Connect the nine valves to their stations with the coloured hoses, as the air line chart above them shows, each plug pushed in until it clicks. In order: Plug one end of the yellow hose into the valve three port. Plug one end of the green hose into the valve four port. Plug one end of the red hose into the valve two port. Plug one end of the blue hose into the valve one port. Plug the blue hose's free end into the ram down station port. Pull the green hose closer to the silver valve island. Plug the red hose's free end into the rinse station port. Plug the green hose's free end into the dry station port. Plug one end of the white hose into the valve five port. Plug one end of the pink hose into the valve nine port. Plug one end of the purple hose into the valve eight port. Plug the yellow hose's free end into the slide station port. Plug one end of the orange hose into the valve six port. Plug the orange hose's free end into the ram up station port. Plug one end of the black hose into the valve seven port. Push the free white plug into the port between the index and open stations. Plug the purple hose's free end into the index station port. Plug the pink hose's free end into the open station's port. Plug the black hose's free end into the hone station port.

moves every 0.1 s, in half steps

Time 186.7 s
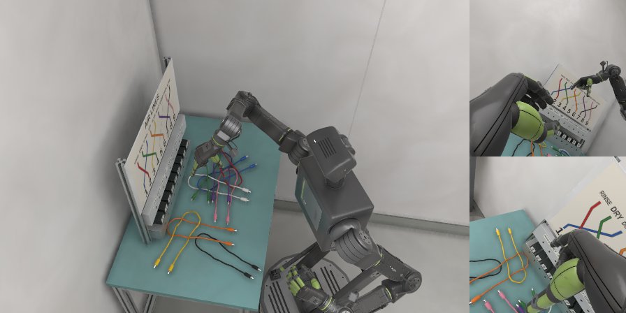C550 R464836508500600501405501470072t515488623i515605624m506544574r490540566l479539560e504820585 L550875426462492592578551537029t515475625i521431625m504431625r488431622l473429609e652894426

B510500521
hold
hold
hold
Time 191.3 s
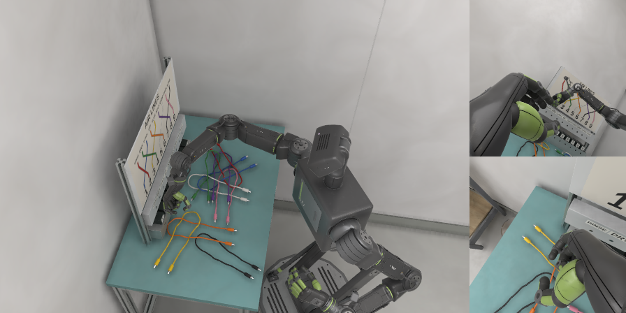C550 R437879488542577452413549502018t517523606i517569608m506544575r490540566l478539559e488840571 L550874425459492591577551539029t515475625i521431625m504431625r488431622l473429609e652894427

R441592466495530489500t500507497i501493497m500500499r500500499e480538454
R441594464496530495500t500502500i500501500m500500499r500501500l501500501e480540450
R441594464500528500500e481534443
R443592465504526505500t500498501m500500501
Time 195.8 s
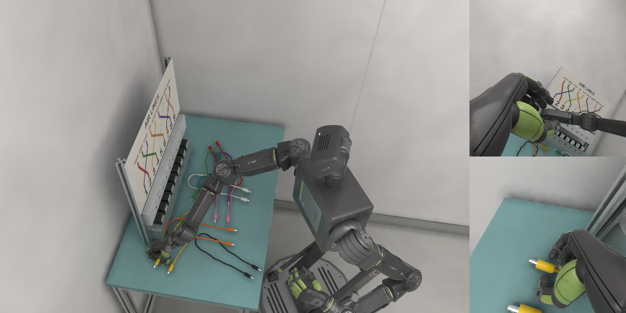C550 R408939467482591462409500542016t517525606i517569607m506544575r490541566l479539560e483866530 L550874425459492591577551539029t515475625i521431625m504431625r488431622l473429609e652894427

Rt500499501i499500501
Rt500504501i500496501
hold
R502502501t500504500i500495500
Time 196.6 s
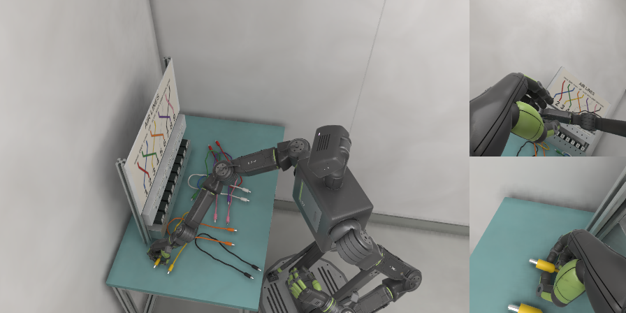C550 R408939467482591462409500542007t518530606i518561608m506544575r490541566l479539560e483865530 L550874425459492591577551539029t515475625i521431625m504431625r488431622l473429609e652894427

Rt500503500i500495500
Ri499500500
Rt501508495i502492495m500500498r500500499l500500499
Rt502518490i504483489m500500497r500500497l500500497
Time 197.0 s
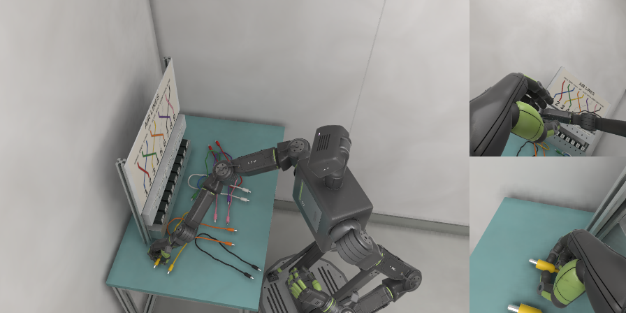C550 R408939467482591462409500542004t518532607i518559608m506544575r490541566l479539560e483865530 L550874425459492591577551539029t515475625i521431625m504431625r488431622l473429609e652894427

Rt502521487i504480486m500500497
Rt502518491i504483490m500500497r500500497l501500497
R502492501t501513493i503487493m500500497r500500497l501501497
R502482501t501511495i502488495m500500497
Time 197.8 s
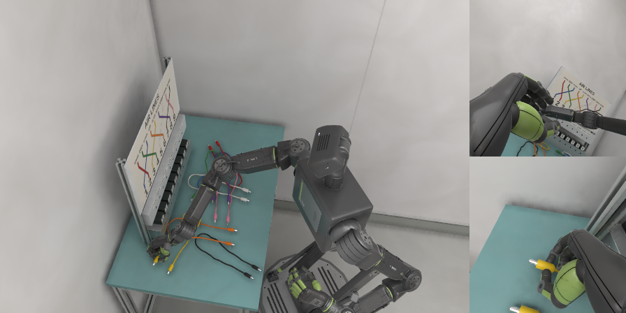C550 R408932467482591462409500542002t518534606i518558608m507544567r490540559l479540553e481861533 L550874425459492591577551539029t515475625i521431625m504431625r488431622l473429609e652894427

R501454502
R502462501
R502478501m500501498r499501499l500501499
hold
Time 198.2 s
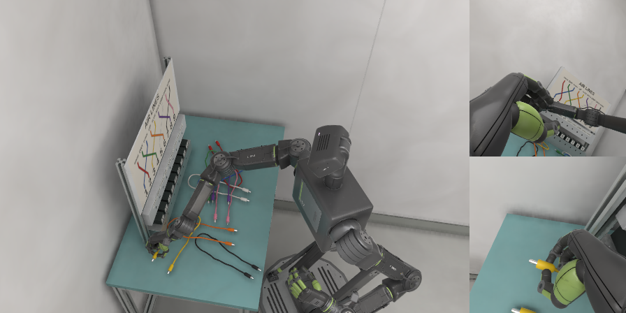C550 R408924467482591462410500543002t518534606i518558608m507544564r490541557l479541552e480857536 L550874425459492591577551539029t515475625i521431625m504431625r488431622l473429609e652894427

hold
Rr500501499
hold
R507490502496506501500
R511478503494514500500
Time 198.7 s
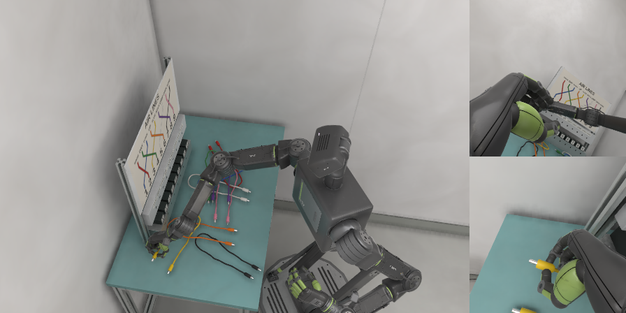C550 R409924467481590462410500544002t518534606i518558608m507545563r490542556l478541551e480857536 L550874425459492591577551539029t515475625i521431625m504431625r488431622l473429609e652894427

R514468506492518500500
R517464507488522502500
R521458508484528501500
R526452509480534502500t501512494i503487492
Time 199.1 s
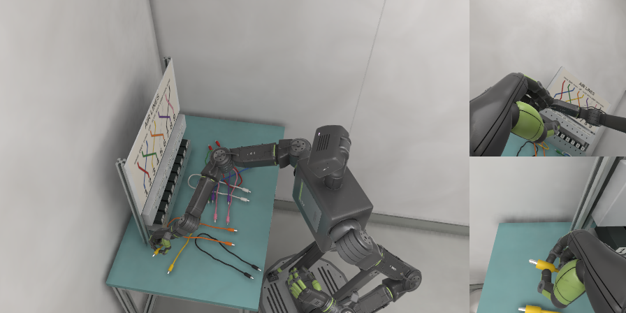C550 R412916468474586457419504559002t518534606i518558608m507545563r490543556l478541551e480855539 L550874425459492591577551539029t515475625i521431625m504431625r488431622l473429609e652894427

R528444510478538503500
R532438509474540504500t502515492i504484490
R535432510470542503500t502518490i504482488
R535432510467542502500t503520488i505480486
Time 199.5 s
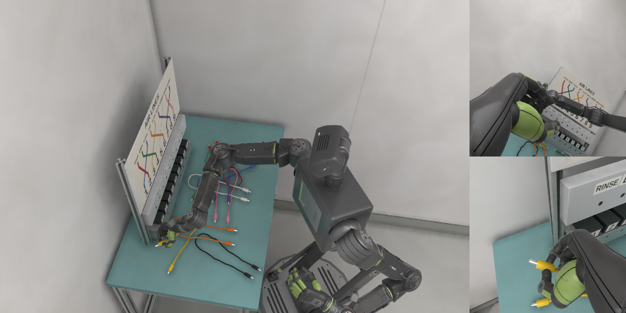C550 R418903470457576451439516578002t518534606i518557608m507545563r490543556l478541551e480853544 L550874425459492591577551539029t515475625i521431625m504431625r488431622l473429609e652894427

R535430510466540500500t503522486i505479484
R535430510465538500500t504524484i506477482
R535428510464536498500
R535426510461532495500
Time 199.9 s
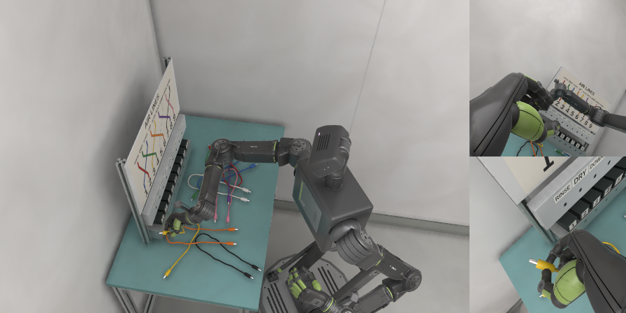C550 R424888472442562447463538585002t518534606i518557608m507545563r490543556l478541551e480851548 L550874425459492591577551539029t515475625i521431625m504431625r488431622l473429609e652894427

R534424508458526494500t503524484
R534422508460522491500
R536420508462516491500
R536420508462510493500
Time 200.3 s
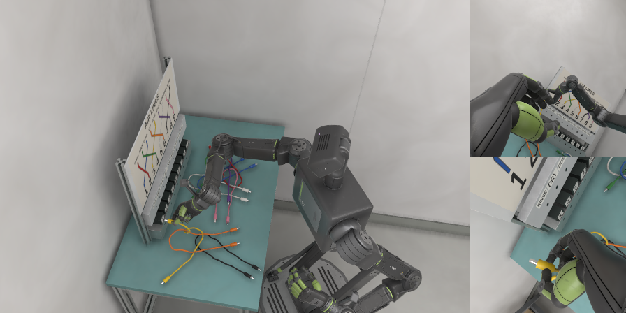C550 R431870473435548441480564574001t518535606i518557608m507545563r490543556l478541551e481848553 L550874425459492591577551539029t515475625i521431625m504431625r488431622l473429609e652894427

R536420508465504494500
R536416508469500495500
R536416508474494497500t503522485i505478483
R536418508477488501500
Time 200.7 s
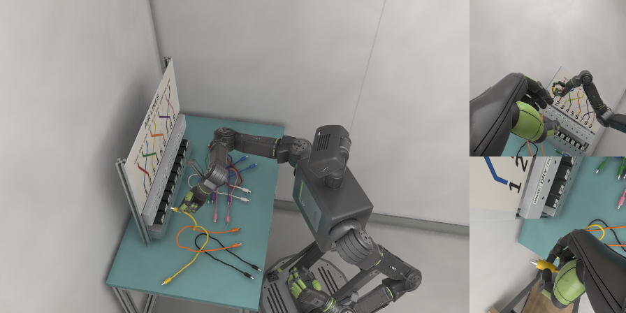C550 R439852475436535431483581557001t518535606i518557608m507545563r490543556l478541551e483845559 L550874425459492591577551539029t515475625i521431625m504431625r488431622l473429609e652894427

R536416510481484506500r500501499
R536416508483482512500t502518489i504481487m500501498l500501499
R533418507486480515500t502514492i503485490r500501498
R531416505487478521500t501510495i502488493l500501499
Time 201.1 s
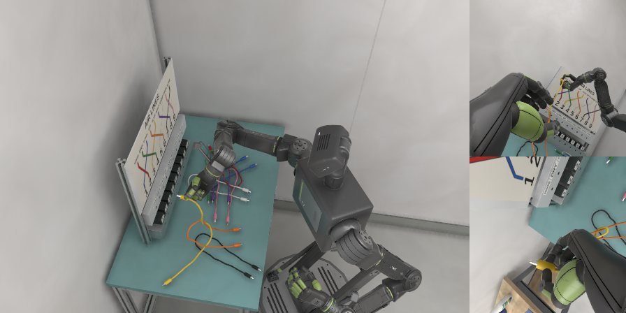C550 R447834476444521420471586543002t518535606i519557608m507546561r490543555l478542550e485841565 L550874425459492591577551539029t515475625i521431625m504431625r488431622l473429609e652894427

R530416503488476522500t502511494i503487492
R530416501489476524500t502514492i503484490m500500501r500500501
R527416500489478524500t503517490i504482488l501499501
R527418500489478524500t503520488i505480486
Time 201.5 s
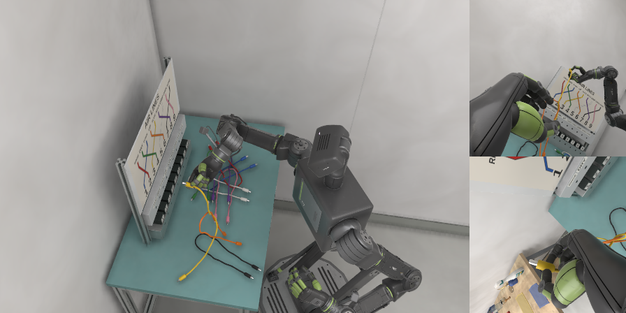C550 R454815476457505410449581529002t517534606i519557608m507546562r490543555l478542550e487837570 L550874425459492591577551539029t515475625i521431625m504431625r488431622l473429609e652894427

R527416500486478523500t504522486i505478484
R527416500484478522500t504524484i506477482m500499501
R527416498481478518500
R525414499477478515500e504490505
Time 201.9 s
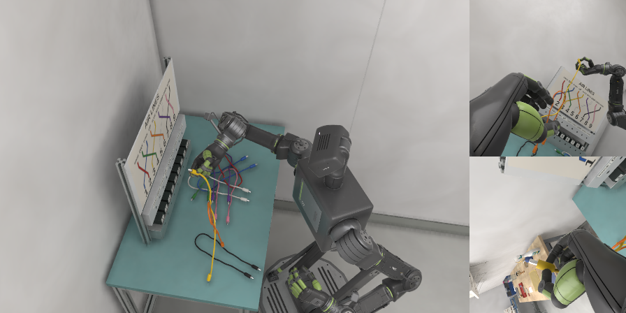C550 R460796476473488405434574510002t518534606i518557608m507545563r490543556l478542551e488835572 L550874425459492591577551539029t515475625i521431625m504431625r488431622l473429609e652894427

R524416497476476509500
R525420499475476508500
R523430499476478503500
R519436500477480501500
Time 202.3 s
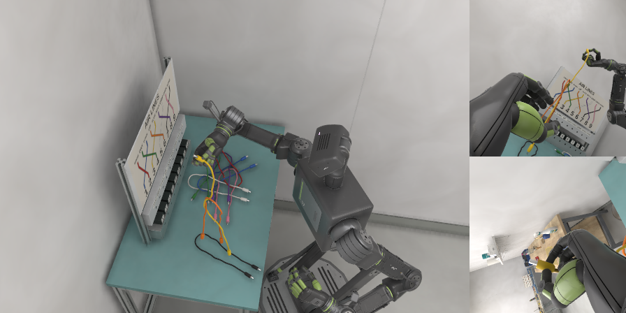C550 R466779475490470405430570485002t518534606i518557608m507545563r490543556l478542551e488834571 L550874425459492591577551539029t515475625i521431625m504431625r488431622l473429609e652894427

R516446499481482500500
R514456498484484501500
R510466499485488500500
R508474500489492499500
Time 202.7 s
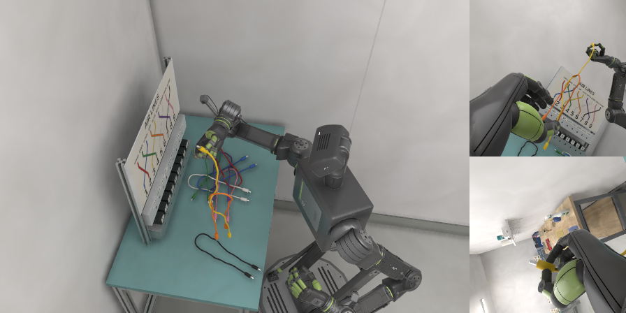C550 R469768475501458409433567468002t518534606i518557608m507545563r490543556l478542551e486834568 L550874425459492591577551539029t515475625i521431625m504431625r488431622l473429609e652894427

R506484500494494500500
hold
hold
hold
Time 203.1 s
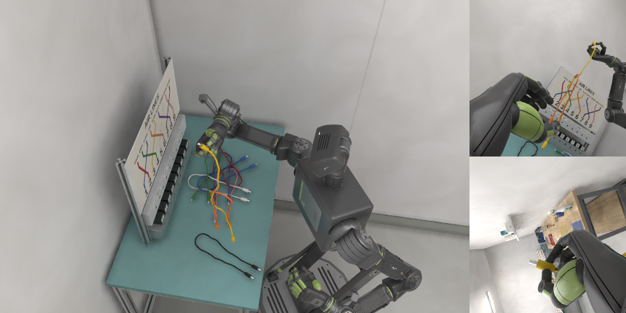C550 R470766476503455411434566464002t518534606i518557608m507545563r490543556l478542551e486835567 L550874425459492591577551539029t515475625i521431625m504431625r488431622l473429609e652894427

hold
R499500498
R499500496
hold
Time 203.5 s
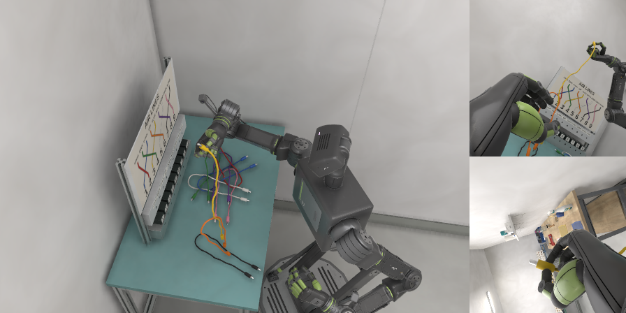C550 R470767475503455411434566464002t518534606i518557608m507545563r490543556l478542551e486835567 L550874425459492591577551539029t515475625i521431625m504431625r488431622l473429609e652894427

R501500498
hold
hold
hold
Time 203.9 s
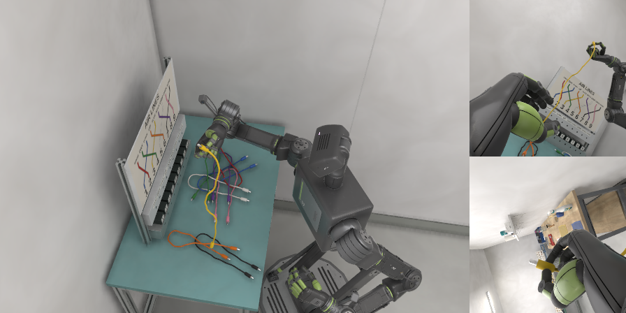C550 R470767475503455411434566464002t518534606i518557608m507545563r490543556l478542551e486835567 L550874425459492591577551539029t515475625i521431625m504431625r488431622l473429609e652894427

hold
hold
hold
hold
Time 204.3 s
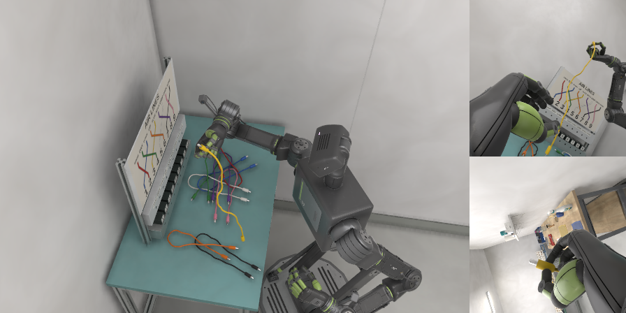C550 R470767475503455411434566464002t518534606i518557608m507545563r490543556l478542551e486835567 L550874425459492591577551539029t515475625i521431625m504431625r488431622l473429609e652894427

hold
hold
hold
hold
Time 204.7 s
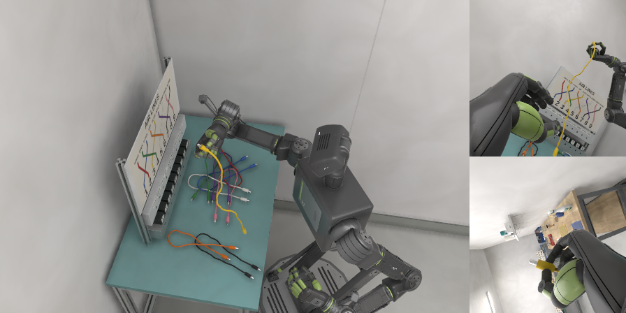C550 R470767475503455411434566464002t518534606i518557608m507545563r490543556l478542551e486835567 L550874425459492591577551539029t515475625i521431625m504431625r488431622l473429609e652894427

hold
hold
hold
hold
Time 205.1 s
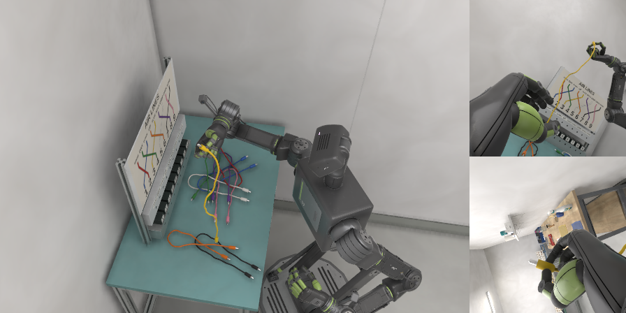C550 R470767475503455411434566464002t518534606i518557608m507545563r490543556l478542551e486835567 L550874425459492591577551539029t515475625i521431625m504431625r488431622l473429609e652894427

hold
hold
hold
hold
